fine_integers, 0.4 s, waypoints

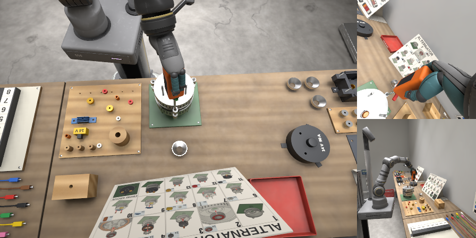R 406 374 293, 0 0 -100, 92 40 0, 36, tips 13 14 104, 18 62 105, 4 63 105. Base. Camera 642 403 674, -35 -2 -94, -10 100 1
40576,37441,29292,17205,26265,-24,3579,1294,1430,10447,1756,6234,10514,355,6306,10536,0,0,0

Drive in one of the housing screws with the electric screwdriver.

40514,37359,28679,17201,26266,-24,2110,1602,4824,9325,1694,3976,9830,343,4968,10130,0,0,1
